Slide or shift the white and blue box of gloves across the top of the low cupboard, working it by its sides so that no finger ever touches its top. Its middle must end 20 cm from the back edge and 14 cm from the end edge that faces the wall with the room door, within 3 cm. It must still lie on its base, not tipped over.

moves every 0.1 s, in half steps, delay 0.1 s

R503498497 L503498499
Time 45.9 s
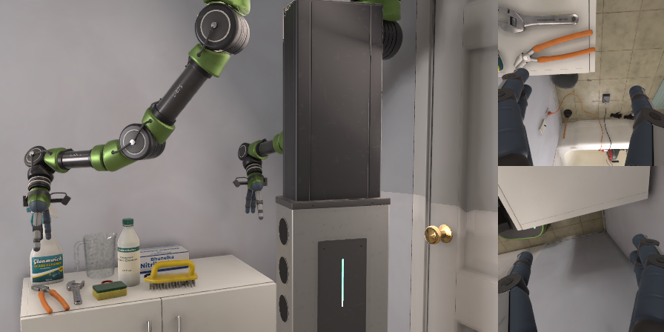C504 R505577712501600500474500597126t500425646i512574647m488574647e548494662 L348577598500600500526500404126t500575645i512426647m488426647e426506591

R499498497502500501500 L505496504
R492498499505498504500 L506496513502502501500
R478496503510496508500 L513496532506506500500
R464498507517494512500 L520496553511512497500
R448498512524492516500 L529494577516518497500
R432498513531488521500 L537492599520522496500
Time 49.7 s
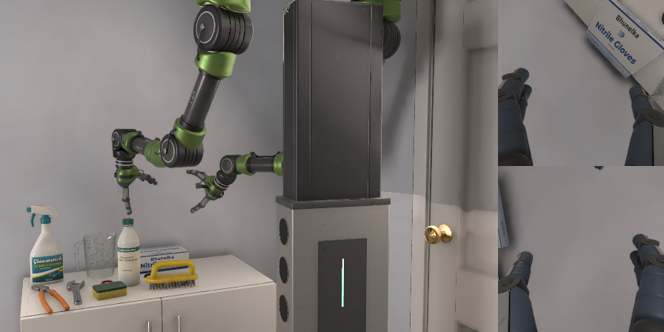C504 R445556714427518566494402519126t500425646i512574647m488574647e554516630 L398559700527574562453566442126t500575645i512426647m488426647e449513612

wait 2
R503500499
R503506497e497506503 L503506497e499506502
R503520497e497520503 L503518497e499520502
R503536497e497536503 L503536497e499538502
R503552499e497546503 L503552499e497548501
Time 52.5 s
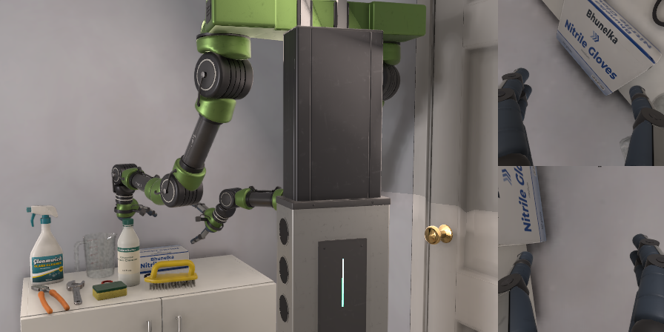C504 R444587716427519566493402520126t500425646i512574647m488574647e552545631 L397590700527574562453566442126t500575645i512426647m488426647e449542612

R482550521494504487500 L498560506498498506500
R482550515494504487500 L504560508498498506500
R482546509493504489500 L508554507498498506500
R484540503494502492500 L511546506
R487532500496502494500 L513538506499500504500
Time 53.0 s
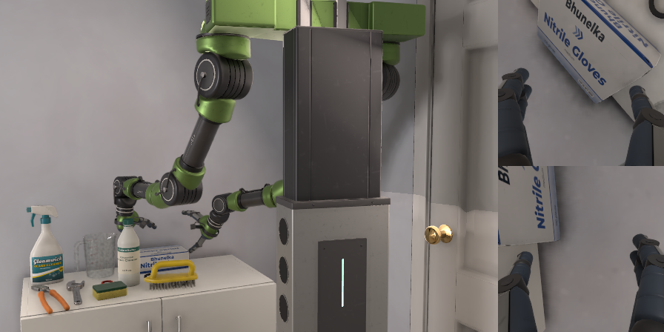C504 R440598720431528566485404524126t500425646i512574647m488574647e542537639 L396602702524576561451564440126t500575645i512426647m488426647e448541614

R489524496 L515528507
R489514494 L516518508
R491506495 L515508505
R494500494 L514504503
hold
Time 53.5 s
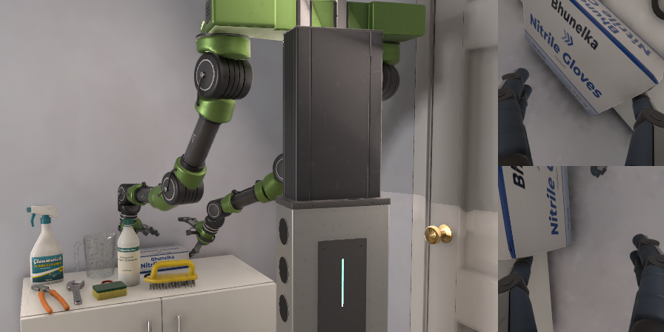C504 R437603721432531567483405526126t500425646i512574647m488574647e534528643 L398608704523577560450562440126t500577645i512426647m488426647e449541615

L508502501t500496502
Lt500495502
Rt500498499 Lt500494503
Lt500493503
Lt500492503
Rt500497499 Lt500492503
R502498494 L510500501t500491504
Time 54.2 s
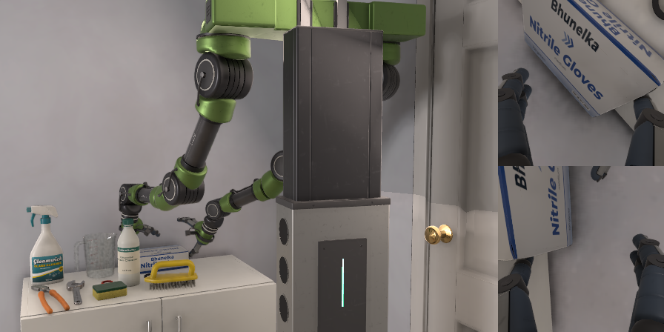C504 R437603720432531567482405526126t500426646i512574647m488574647e533527644 L398608704522577560449561440126t500578644i512426647m488426647e450541615

R508498496 L516500503
R518498502 L527500507t500491504
R535498508 L544500513t500490504
R556498515 L563500519t500489504
R579498516t500498499 L585500522
R597498513 L604498522502500494500t500489504
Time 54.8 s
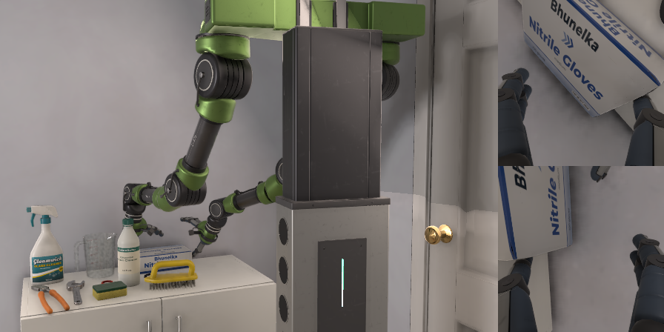C504 R440603722432531567482405526126t500425646i512574647m488574647e539532642 L402608705522577560449561440126t500578644i512426647m488426647e452542615

R612498506 L620498513t500489504
R620498494 L631498499
R624498476 L633498481504500495500
R621498458 L632498464t500489504
R616498442 L625498449
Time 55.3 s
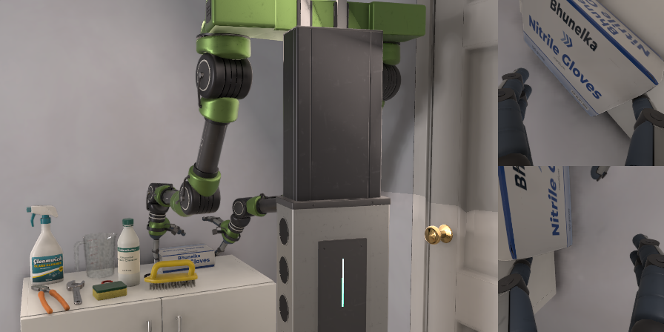C504 R464603724432532566481405526126t500425645i512574647m488574647e559547633 L425608707523577560449562440126t500576645i512426647m488426647e464549609

R606498434 L615498439502500494500t500489505
R594498434499500504500 L602498439
R577498439 L588498445502500494500
R562500447 L572500454t500489504
R547500459 L556500464502500494500t500489504
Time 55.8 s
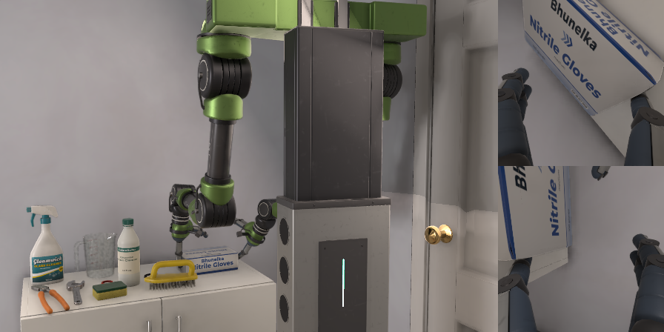C504 R485603713432532566481405526126t500424645i512574647m488574647e577555617 L447608696523576560449562440126t500575646i512426647m488426647e476555593

R532500468 L542500476
R520500479t500500499 L528500484
Rt500500499 Lt500489503
Rt500499500
Rt500499500
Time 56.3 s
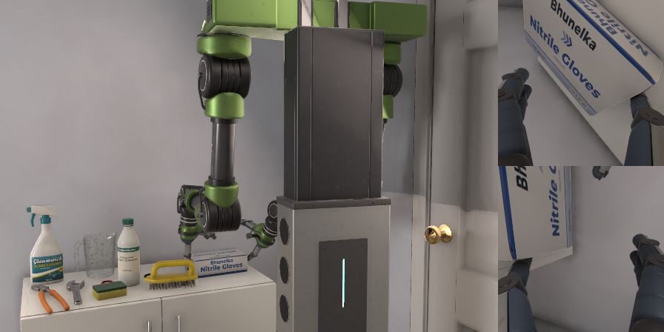C504 R493603707432531566481405525126t500425645i512574647m488574647e584557610 L454608691524576560450563441126t500574646i512426647m488426647e479556586

R498498493 L508498501t500490503
hold
Rt500500501
R501498496 L504498499
R509496499 L499496496t500490504
R518490504 L488490492
R529480508t500500499 L477480488t500492503
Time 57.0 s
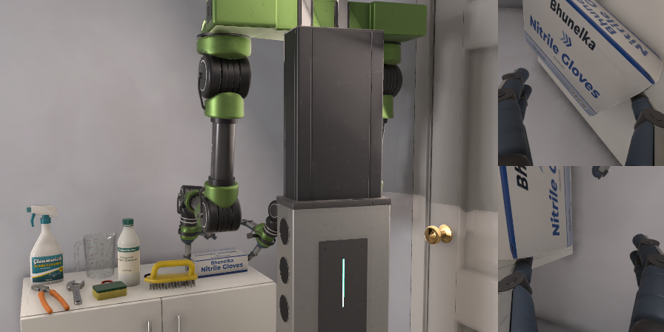C504 R493603707432531566481405526126t500425646i512574647m488574647e584557610 L454608690524576560450563441126t500574646i512426647m488426647e479556586

R532458504 L473460485t500495502
R532436498 L478440484501500496500t500503499
R528418486 L486424485t500507497
R525412475 L492414485t500508497
R523414468 L496414486
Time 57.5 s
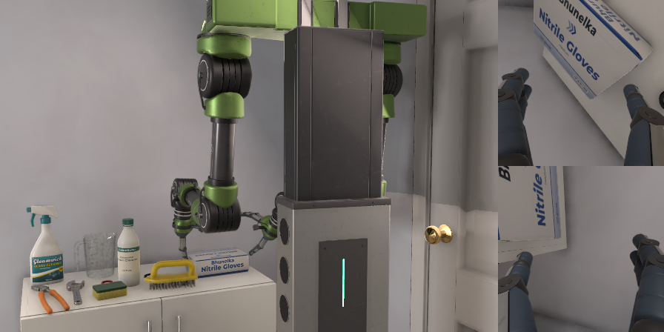C504 R498596708432531566483405527126t500425645i512574647m488574647e587557607 L450602688526575561451564441125t500568648i512426647m488426647e478556585

R523422463 L500418487501500498500
R517438468 L502434488
R513458475 L503454491
R507476485 L503474492
L501488496
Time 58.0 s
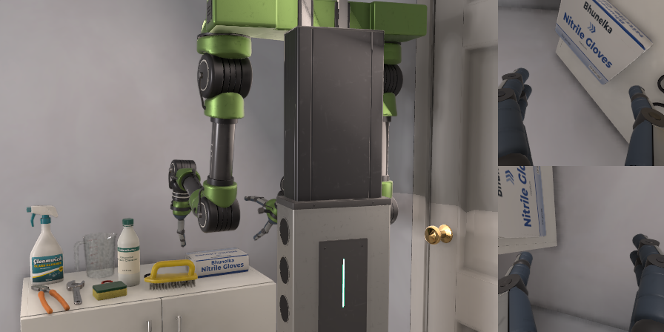C504 R503579701432531566483405527126t500425645i512574647m488574647e591557602 L449585685526575561452565441126t500575646i512426647m488426647e478556586

hold
hold
hold
hold
hold
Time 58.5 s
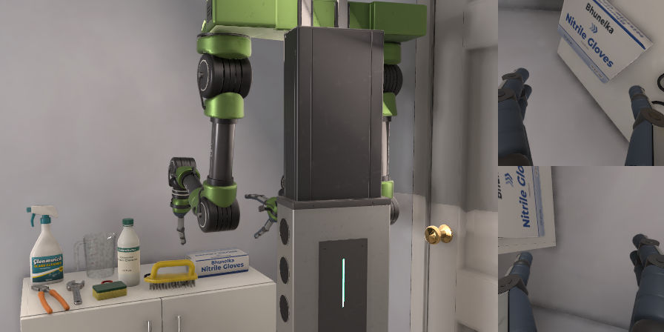C504 R503578701432531566483405527126t500425645i512574647m488574647e591557601 L449583685527575561452565441126t500575646i512426647m488426647e477556587

R501500498
hold
hold
hold
hold
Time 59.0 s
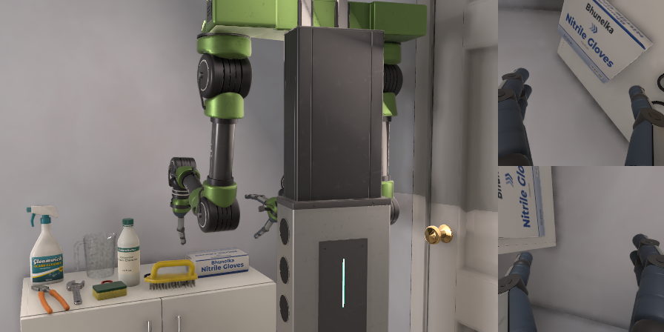C504 R503578701432531566483405527126t500425645i512574647m488574647e591557601 L449583685527575561452565441126t500575646i512426647m488426647e477556587

done
